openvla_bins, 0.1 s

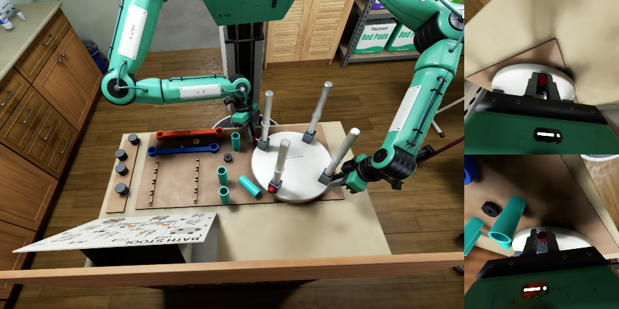R 78 -68 881, 26 80 54, 59 -58 57, 19. L 347 88 757, -28 32 90, -56 71 -43, 18. Base. Camera 766, -5 -54 -84

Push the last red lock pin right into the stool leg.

126 127 129 128 128 128 0 129 129 127 128 128 128 0 128 128 128
